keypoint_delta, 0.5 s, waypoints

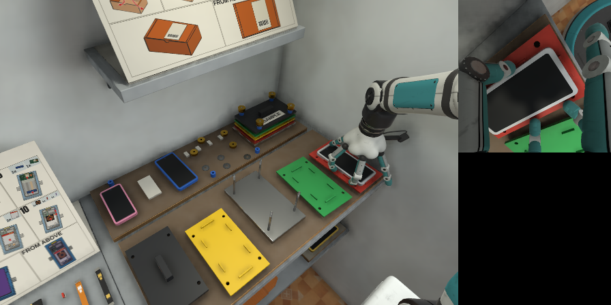R 356 598 539, 1 100 5, -80 4 -60, 88, tips 0 -53 146, 96 -31 142, 31 41 146, -30 42 147, -96 -31 143. Base. Camera 648, -1 70 71, 100 1 0

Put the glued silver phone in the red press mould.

R499499500531499523469503476t500482500i516495488m513519500r488516500l484494487 B500500500
